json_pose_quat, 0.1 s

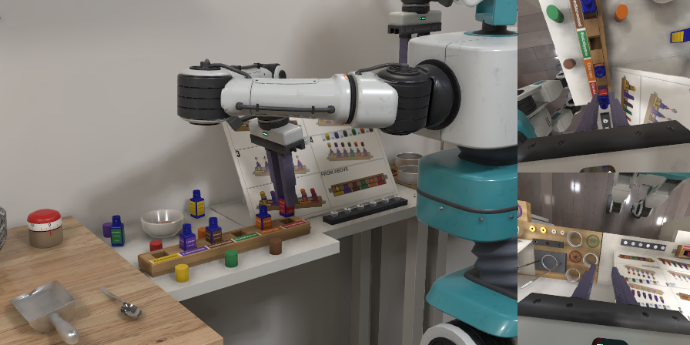R 450 -190 262, 0 0 -100, 0 100 0, 38. L 392 223 69, 0 -17 -99, 100 1 0, 24. Base. Camera -768 1040 554, 80 -52 -29, -55 -84 -2
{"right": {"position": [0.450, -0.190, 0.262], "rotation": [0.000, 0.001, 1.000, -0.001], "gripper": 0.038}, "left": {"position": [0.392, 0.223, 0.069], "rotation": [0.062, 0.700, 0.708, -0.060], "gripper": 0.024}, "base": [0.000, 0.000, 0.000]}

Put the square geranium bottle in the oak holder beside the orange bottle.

{"right": {"position": [0.450, -0.190, 0.261]}, "left": {"position": [0.392, 0.223, 0.066], "rotation": [0.063, 0.697, 0.711, -0.060], "gripper": 0.000}}
